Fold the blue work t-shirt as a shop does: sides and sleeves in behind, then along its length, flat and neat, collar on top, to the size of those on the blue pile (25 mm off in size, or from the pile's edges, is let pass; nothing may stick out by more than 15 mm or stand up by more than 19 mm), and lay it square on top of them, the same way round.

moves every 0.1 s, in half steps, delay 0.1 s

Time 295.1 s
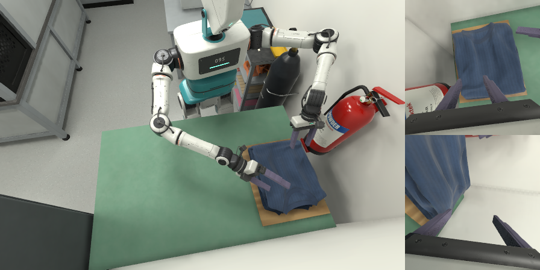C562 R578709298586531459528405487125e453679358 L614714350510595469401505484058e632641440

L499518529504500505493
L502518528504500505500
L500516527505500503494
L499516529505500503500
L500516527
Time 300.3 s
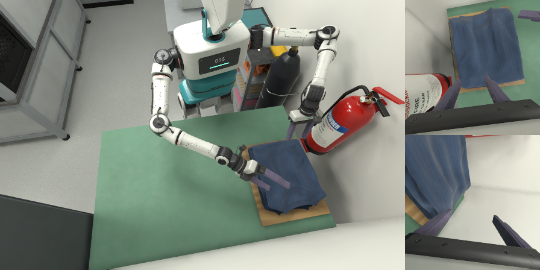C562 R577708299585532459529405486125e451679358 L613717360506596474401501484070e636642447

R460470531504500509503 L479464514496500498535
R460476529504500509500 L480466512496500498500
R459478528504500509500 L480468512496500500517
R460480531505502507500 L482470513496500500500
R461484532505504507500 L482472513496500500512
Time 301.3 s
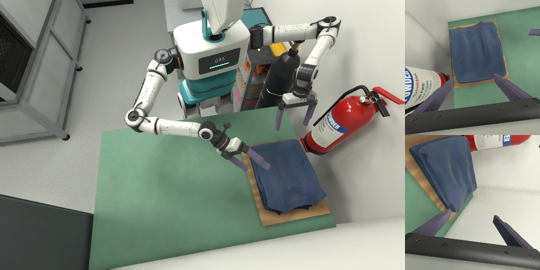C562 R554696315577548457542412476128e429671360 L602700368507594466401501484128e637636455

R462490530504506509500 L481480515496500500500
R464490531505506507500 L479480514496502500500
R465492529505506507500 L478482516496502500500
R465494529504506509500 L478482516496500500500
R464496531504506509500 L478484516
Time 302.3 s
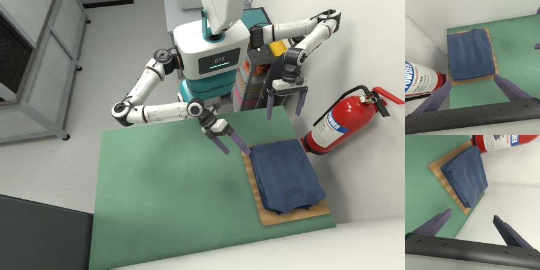C562 R535693331564561454550421464128e418665364 L591690375507590458401500484128e636632460

hold
hold
hold
hold
hold
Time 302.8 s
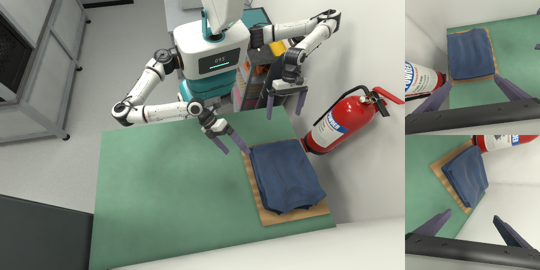C562 R535693331564562454550421464128e418665364 L591690375507591458401500484128e636632460

hold
hold
hold
hold
hold
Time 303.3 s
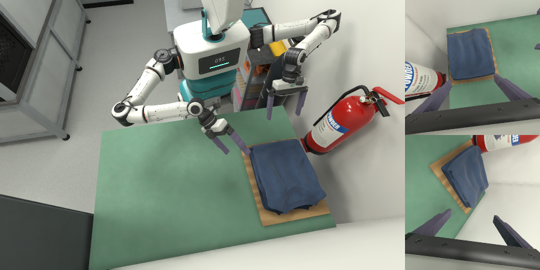C562 R535693331564562454550421464128e418665364 L591690375507591458401500484128e636632460

done
